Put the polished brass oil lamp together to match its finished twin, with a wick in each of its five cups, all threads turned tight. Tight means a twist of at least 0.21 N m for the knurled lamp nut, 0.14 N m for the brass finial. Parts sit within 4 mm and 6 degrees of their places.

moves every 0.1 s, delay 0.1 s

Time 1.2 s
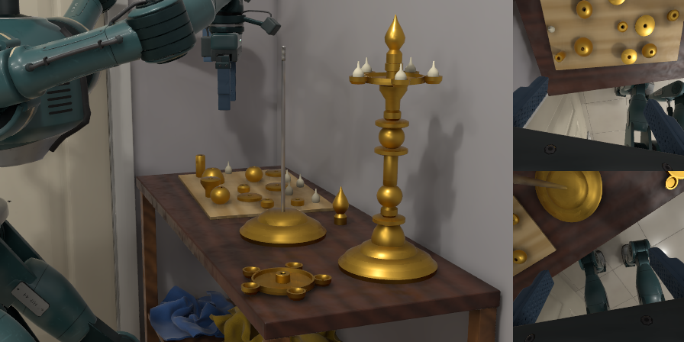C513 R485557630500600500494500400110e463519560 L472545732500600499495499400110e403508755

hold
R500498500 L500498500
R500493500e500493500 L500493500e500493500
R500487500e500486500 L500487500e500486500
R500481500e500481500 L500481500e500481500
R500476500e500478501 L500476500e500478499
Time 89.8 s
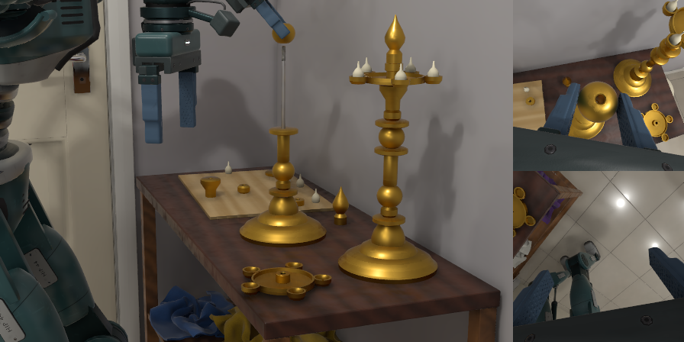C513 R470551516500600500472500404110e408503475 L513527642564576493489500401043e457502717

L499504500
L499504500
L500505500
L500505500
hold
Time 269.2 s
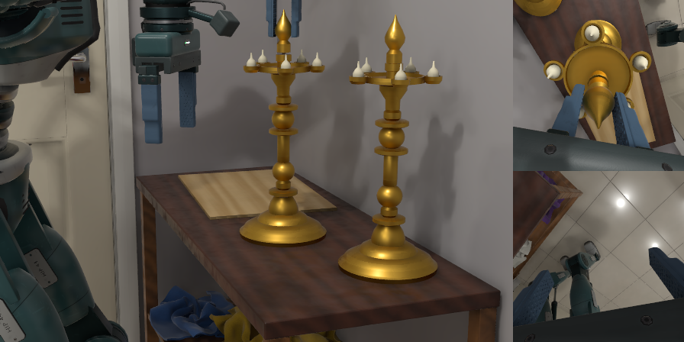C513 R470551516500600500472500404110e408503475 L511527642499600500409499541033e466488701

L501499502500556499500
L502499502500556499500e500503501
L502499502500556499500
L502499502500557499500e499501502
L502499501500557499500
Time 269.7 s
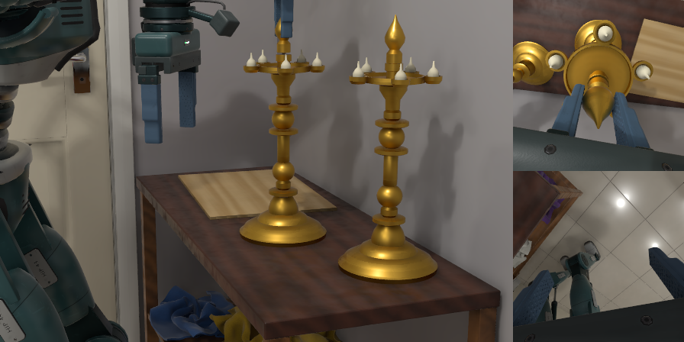C513 R470550516500600500472500404110e408503475 L511527642499600501488499599033e467490701

L502499501500556499500
L502499501499544499510
L502499501499522499509
L501500501500506500500
hold
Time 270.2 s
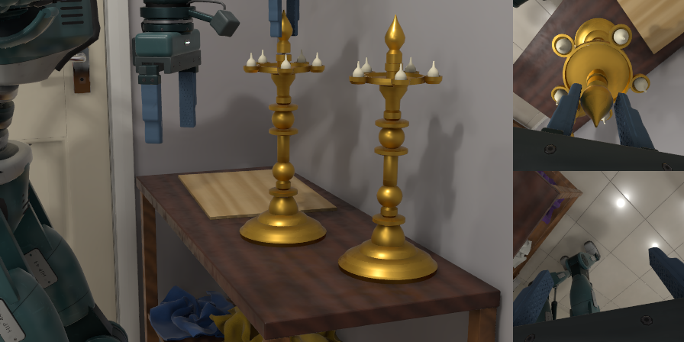C513 R470551516500600500472500404110e408503475 L511527643500600500564500577043e467492701

L499500499500487500500e500496499
L500500499500465500500
L500500500500450500500
L500500500500445500500e498496502
L500500500500443500500
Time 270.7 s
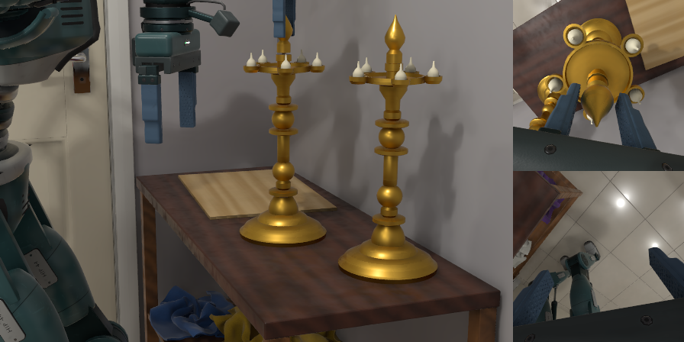C513 R470551516500600500472500404110e408503475 L511527643500600500527500596042e467491701

L500499500500443500500
L500500500500444500500e499496500
L500500500500444500500
L500500500499443500500
L500500500499444500500e498495502
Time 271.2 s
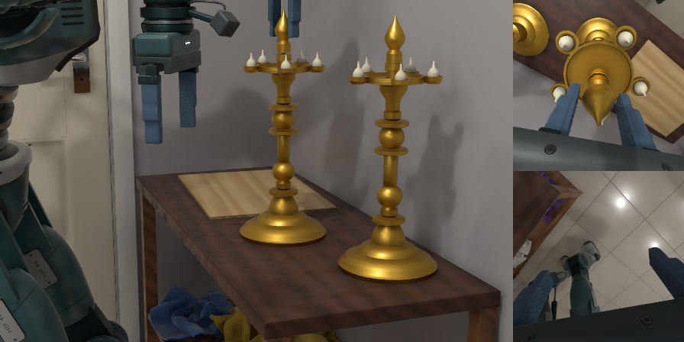C513 R470551516500600500472500404110e408503475 L511527643500600501431500572042e466489701

L500500500500444501500
L500500500500443501500
L500500500500443500500
L500500500500443500500e498494501
L500500500500444500500
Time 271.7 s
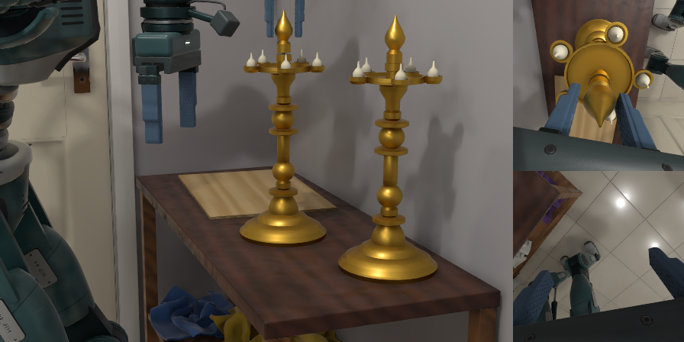C513 R470551516500600500472500404110e408503475 L511527643500600500403500477042e466487701

L500500500500444501500
L500500500499444500500e498494501
L500500500500444500500
L499499500500443500500
L500500500500443501500
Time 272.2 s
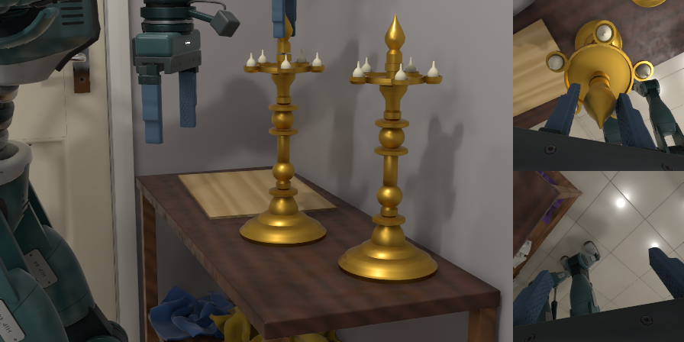C513 R470551516500600500472500404110e408503475 L511527643500600500469500405042e465484701

L500500500500443500500e498493500
L500500500500444500500
L500500500499444500500
L500500500499444500500e498493500
L500500500500443500500
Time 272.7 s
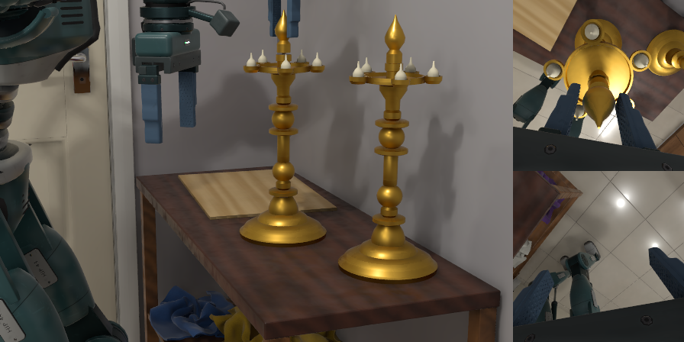C513 R470551516500600500472500404110e408503475 L511527643500600500566500425042e464482701

L500500500500443501500
L500500500500443501500e498494499
L500500500500444500500
L500500500500456500500
L500500500500478500500
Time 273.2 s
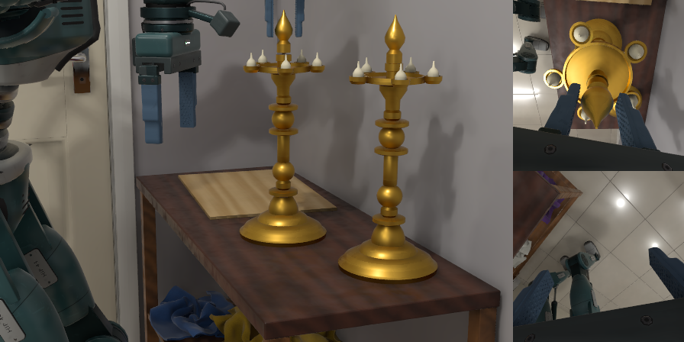C513 R470551516500600500472500404110e408503475 L511527643500600500598500519042e463478701

L500500500500494500500
hold
hold
L500500500500500500486
hold
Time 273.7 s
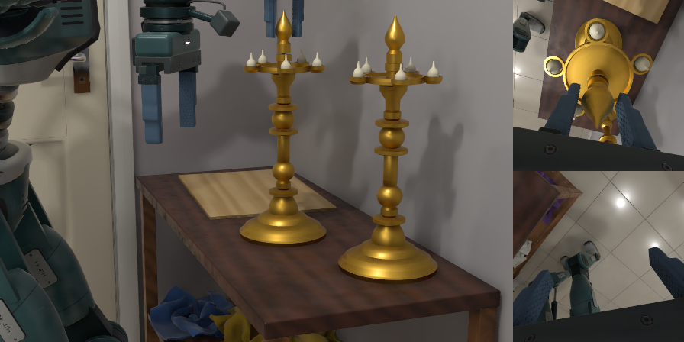C513 R470551516500600500472500404110e408503475 L511527643500600500593500538042e463477701

hold
hold
hold
L501500500500500500492
L501500500500513500500e499498500
L501500500500535499500
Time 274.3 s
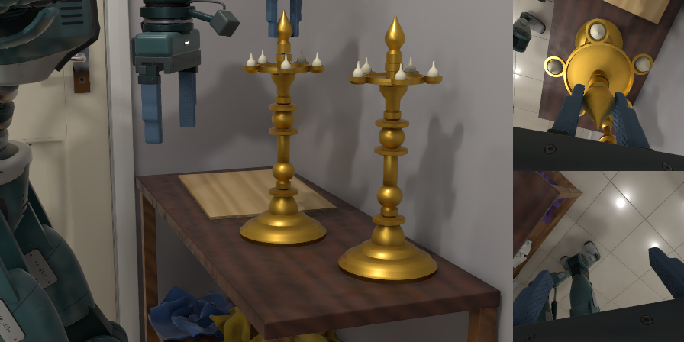C513 R470550516500600500472500404110e408503475 L511527643500600500593500536033e463477701

L501500500500550499500
L501500500500555499500
L501500500500556499500e501505501
L500500500500557499500
L500500500499557499500
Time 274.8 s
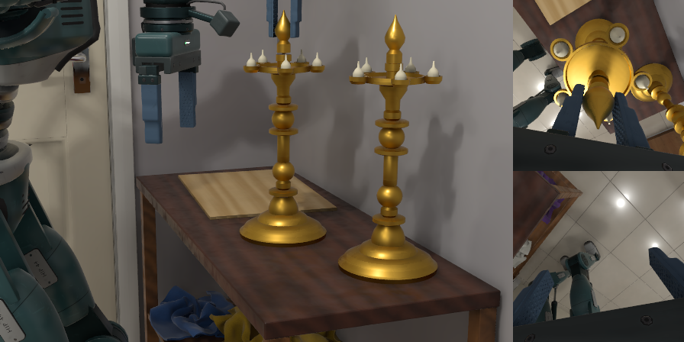C513 R470551516500600500472500404110e408503475 L511527643500600500585500447033e464480701

L500500500499556500500e501506502
L500500500499556499500
L500500501500556499500
L500500501500557500500e501505501
L500500501500557500500
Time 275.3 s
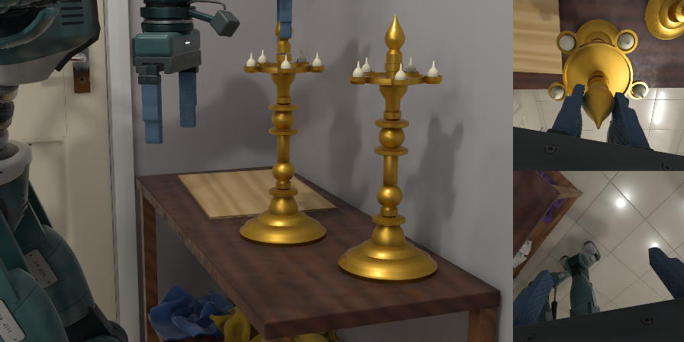C513 R471551516500600500472500404110e408503475 L511527642500600500498500400033e465483701

L500500501500556500500
L500500501500556500500e501504500
L500500502500556500500
L500500502500557500500
L500500502500557500500
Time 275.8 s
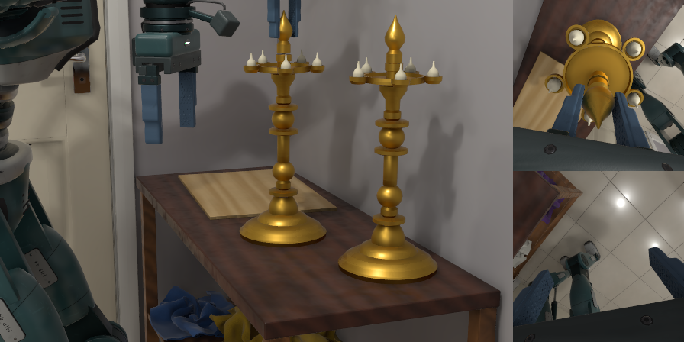C513 R470551516500600500472500404110e408503475 L511527642500600500413500450033e466486701

L500500502500557500500e500502500
L501500502500556499500
L501500502500556499500
L501500502500556499500
L501500502500556499500e500501501
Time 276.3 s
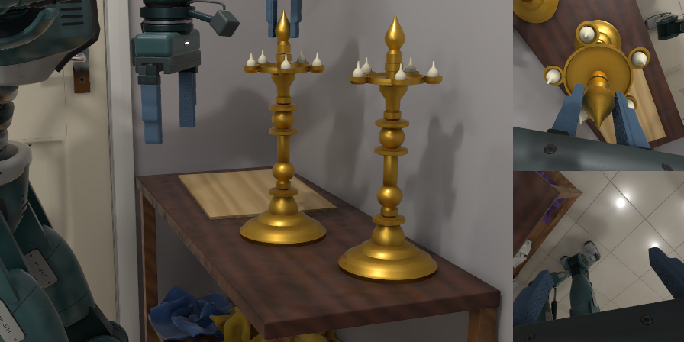C513 R470551516500600500472500404110e408503475 L511528642499600500413499550033e466489701

L501500502500557499500
L502500502500557499500
L502500502500556499500
L502500502500556499500e499501502
L502500501500556499500
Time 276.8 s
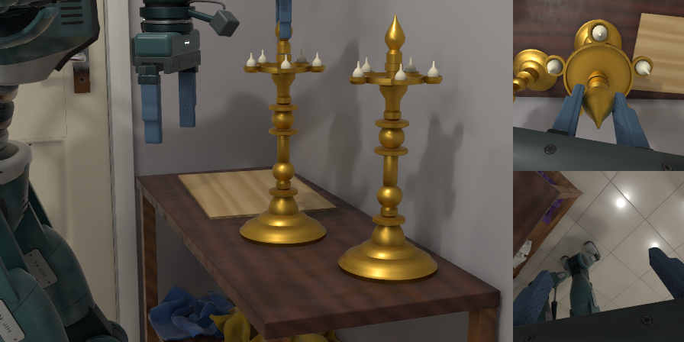C513 R470551516500600500472500404110e408503475 L511528642499600501499499600033e467491701

L502500501499556499500
L502500501499544499510
L502499501500522500509
L500500500500506500500
hold
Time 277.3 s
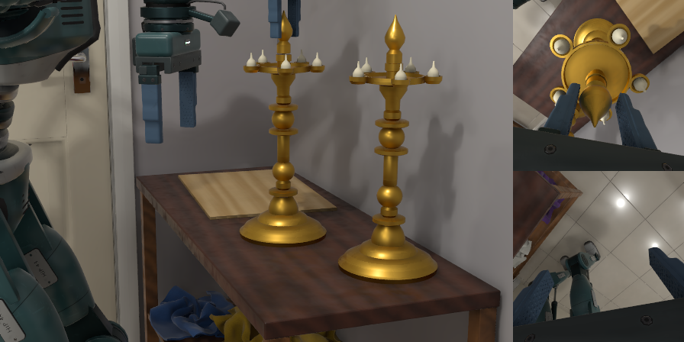C513 R471551516500600500472500404110e408503475 L511527643500600500564500577042e467492701

L500500500500488500500
L500500500500468500500e500496499
L500500500500453500500
L500500500499448500500
L500500500499447500500e499496501
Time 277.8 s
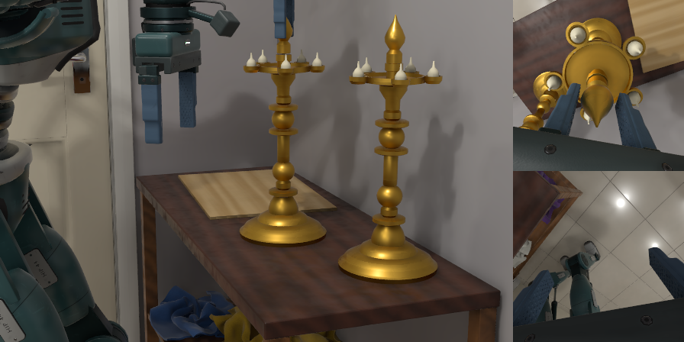C513 R470551516500600500472500404110e408503475 L511527643500600501520499598042e467491701

L500500500500447501500
L500500500500447501500
L500500500500448500500e499496500
L500500500500447500500
L500499500500447500500
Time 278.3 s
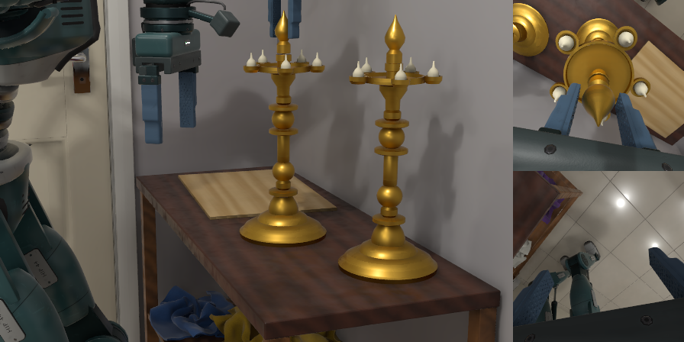C513 R470551516500600500472500404110e408503475 L511528643500600500431500572042e466489701

L500500500500447500500e499495500
L500500500500448500500
L499500500500447501500
L500500500500447501500
L500500500500448500500e498494501
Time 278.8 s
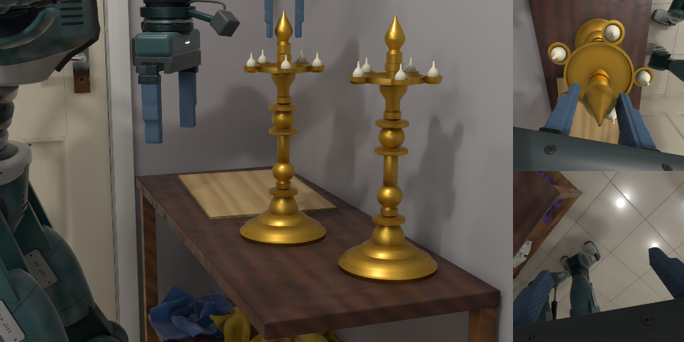C513 R470550516500600500472500404110e408503475 L511528643499600500401499484042e466488701

L500500500500448500500
L500500500500447500500
L500500500500447500500
L500500500500447500500e498494501
L500500500499447500500
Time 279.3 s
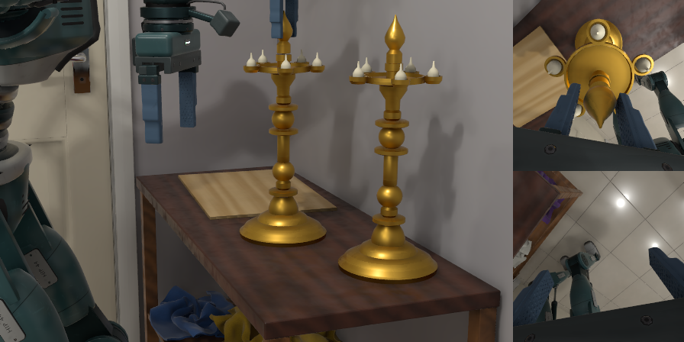C513 R470551516500600500472500404110e408503475 L511528643500600500457500410042e465486701

L500500500499447500500
L500500500500447501500e498494500
L500500500500447501500
L500500499500448500500
L500501500500459500500
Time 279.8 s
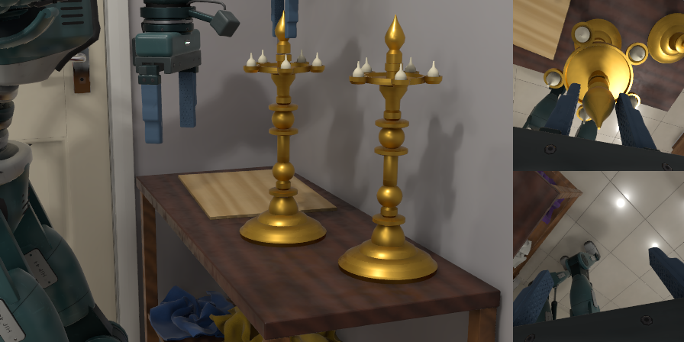C513 R470551516500600500472500404110e408503475 L511527643500600500550500414042e464482701

L500500500500480500500
hold
L500500500500500500500
L500500500
L500500500500500500486
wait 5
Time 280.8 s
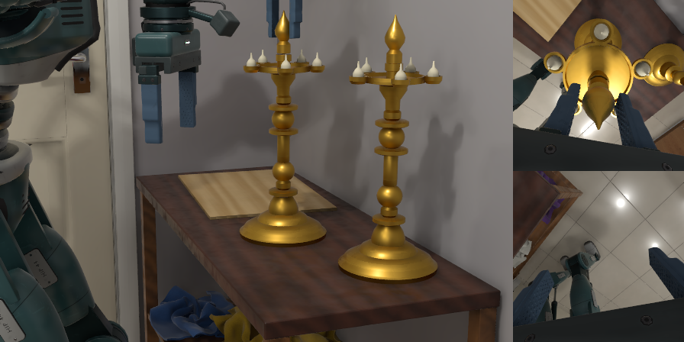C513 R470551516500600500472500404110e408503475 L511528643500600500572500431042e464482701

hold
hold
L500500500500511500492e499498500
L500500500500531500500
L500500500500546500500
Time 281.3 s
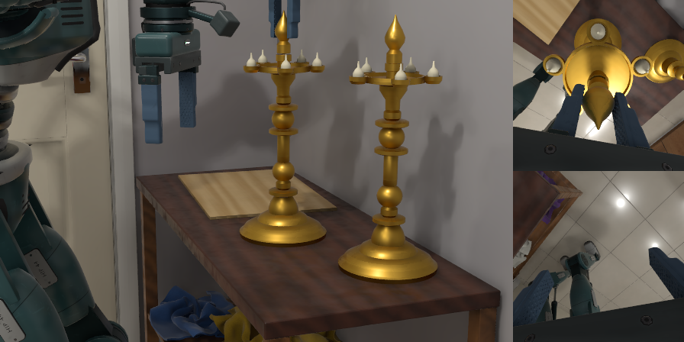C513 R470551516500600500472500404110e408503475 L511528643500600500563500423033e464482701

L500500501500551500500
L500500501500551500500e501502500
L500500501500551499500
L500500501500551499500
L500500501500551500500
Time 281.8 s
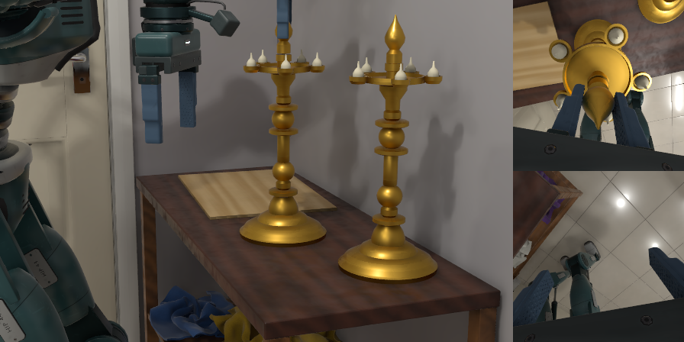C513 R470551516500600500472500404110e408503475 L511528642500600500476500403033e465484701

L500500501500552500500
L500500502500552500500e500503501
L500500502500551500500
L500500502500551500500
L500500502500551500500e501501499
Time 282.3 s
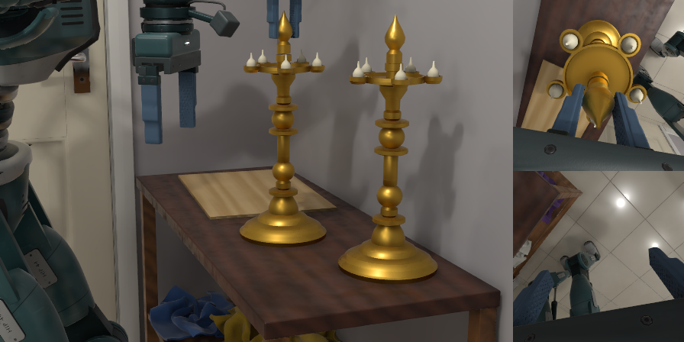C513 R470551516500600500472500404110e408503475 L511528642500600500407499462033e466487701

L500500502500551499500
L501500502501551499500
L501500502501551499500
L501500502500551499500
L501500502500552499500e500501501
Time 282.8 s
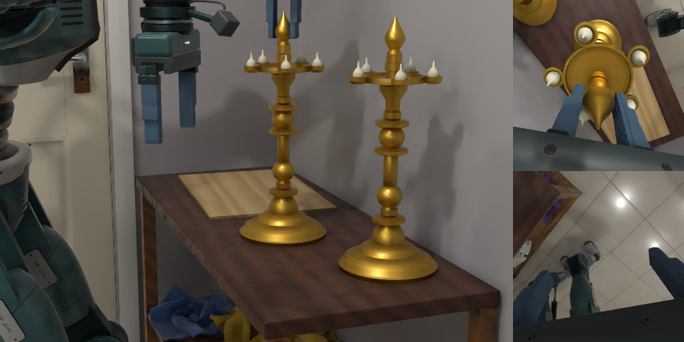C513 R470551516500600500472500404110e408503475 L511528642499600500415499552033e466489701

L502500502500545499500
L502500502500531499500
L502500502500522499500
L502500502500519499500
L502500502500519499500
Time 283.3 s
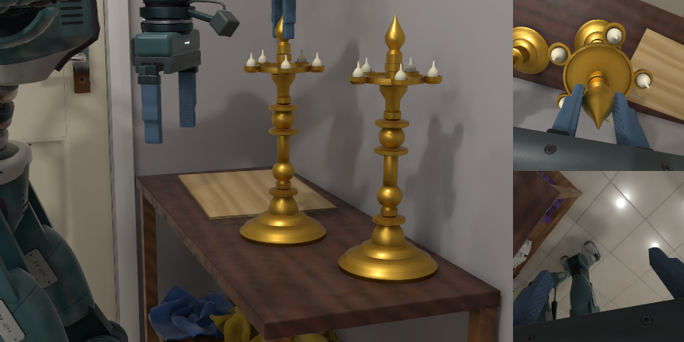C513 R470551516500600500472500404110e408503475 L511528642499600501463499593033e467490701

L502500502500519499500
L502500501500519500500
L501500501500519500500
L501500501500515500500
L501499501500508499500
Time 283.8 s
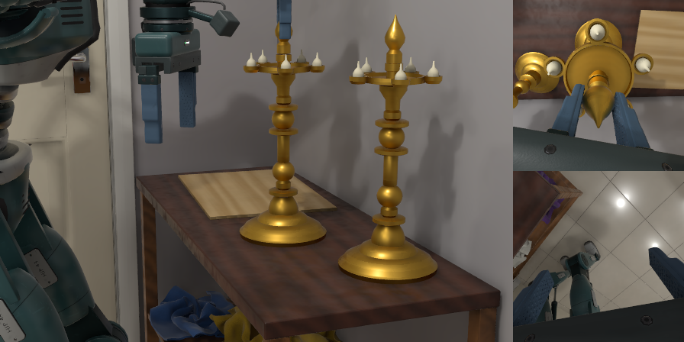C513 R470551516500600500472500404110e408503475 L511528642500600500496500600033e467491701

Le498495502
hold
L501499501500500500500
hold
hold
L501499501500505500500
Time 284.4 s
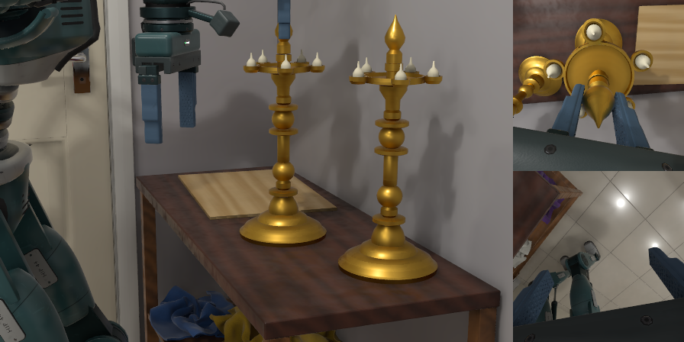C513 R470551516500600500472500404110e408503475 L511528642500600500500500600033e466490701

L501499501500511500500
L500499501500513500500
L500499501500513500500
L499500501500509500500
hold
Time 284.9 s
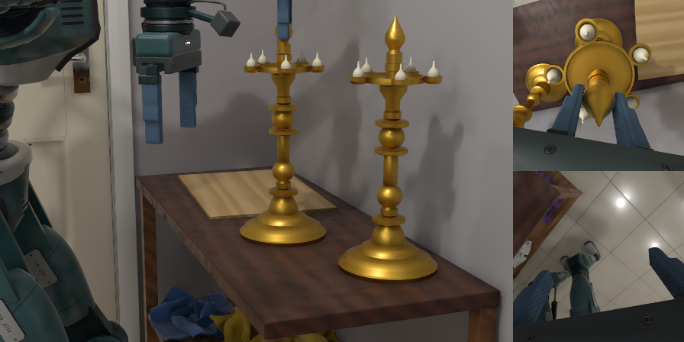C513 R471551516500600500472500404110e408503475 L511528642500600500516500599034e467491701

hold
L499500502500501500510
L499500502500501500509
hold
L500500499
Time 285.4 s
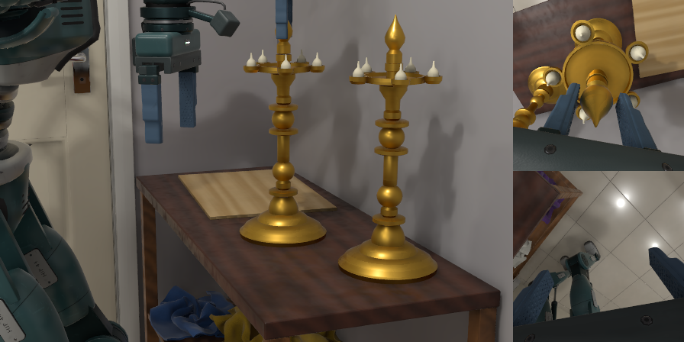C513 R470550516500600500473500404110e408503475 L511528643500600500519500598042e466491701

hold
hold
hold
L490495502
L478491504e492489512
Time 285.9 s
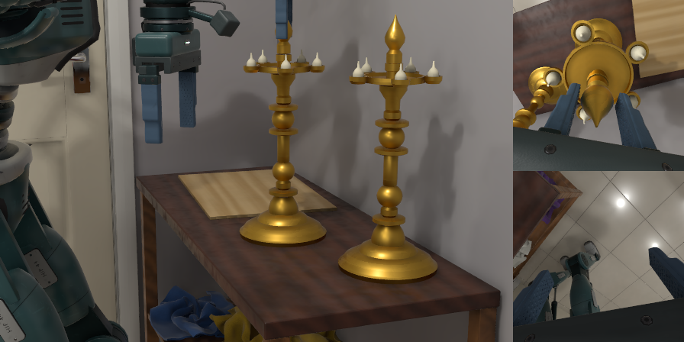C513 R470551516500600500472500404110e408503475 L511528643500600500519500598042e466491701

L464487503e487484518
L453486498e487486517
L447487492e490488511
L447489488e493490506
L451491488e496492502
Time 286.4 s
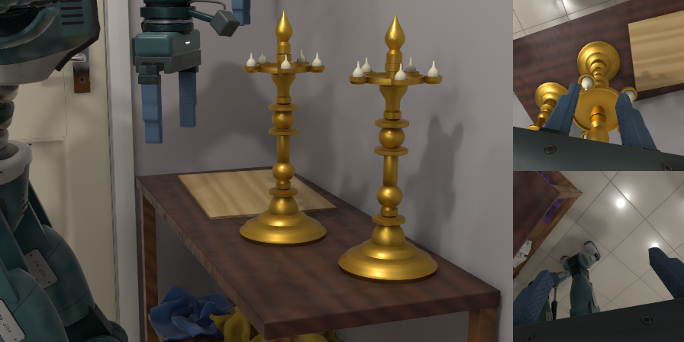C513 R470551516500600500472500404110e408503475 L489521641501600500519500598042e461485709

L458493489e497491500
L471496493
L483498495
L493499498
hold
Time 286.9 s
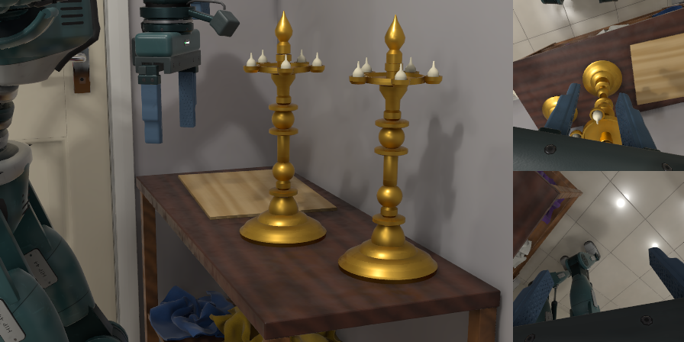C513 R470551516500600500472500404110e408503475 L473518637501600500519500598042e459481709

hold
hold
hold
hold
hold
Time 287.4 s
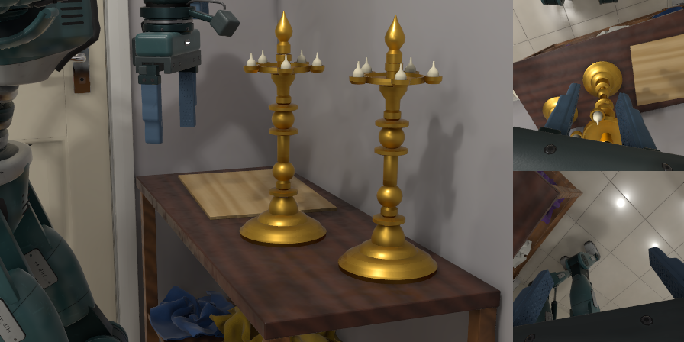C513 R470551516500600500472500404110e408503475 L472518637500600500519500598042e459481709

hold
hold
hold
hold
hold
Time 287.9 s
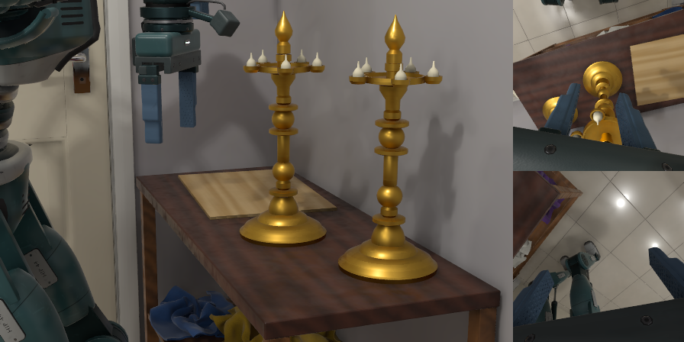C513 R470551516500600500472500404110e408503475 L473518637500600500519500598042e459481709

done
